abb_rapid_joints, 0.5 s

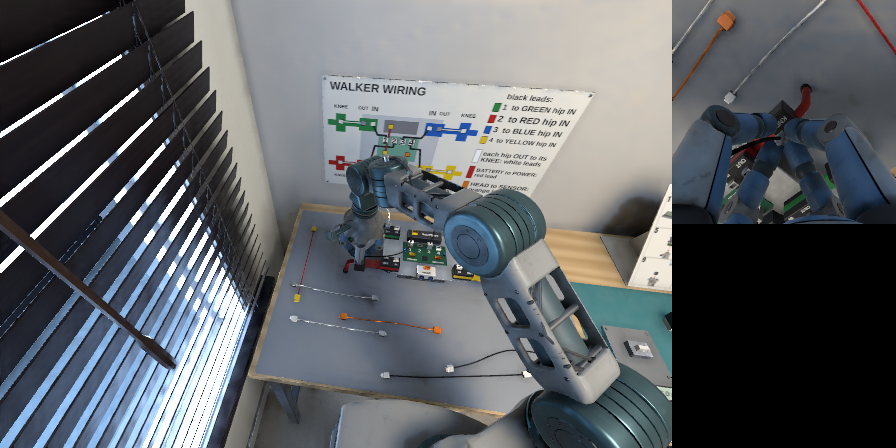R joints 53 -96 52 64 -1 64 41, 525 211 126, 0 0 -100, 100 4 0, 17, tips 0 -22 158, 14 0 159, 0 13 158, -14 0 160. Torso joints 579. Base. Camera 17 178 807, 65 13 -75, 19 -98 0
MoveAbsJ [53.0,-96.0,52.0,64.2,-0.7,63.8,41.1], vmax, fine, tool0;
g_MoveTo 16.5;
Set_thumb [0.0,-22.2,158.5];
Set_index [14.0,0.0,159.2];
Set_middle [0.0,13.3,158.0];
Set_ring [-13.9,0.0,159.8];
Set_torso [579.2];
Set_base [0.0,0.0,0.0];

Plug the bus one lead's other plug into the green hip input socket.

MoveAbsJ [54.3,-97.7,52.3,66.2,-0.7,61.6,41.6], vmax, fine, tool0;
g_MoveTo 13.5;
Set_thumb [0.0,-21.7,158.3];
Set_index [5.8,0.0,155.5];
Set_middle [0.0,10.6,156.9];
Set_ring [-4.8,0.0,155.3];
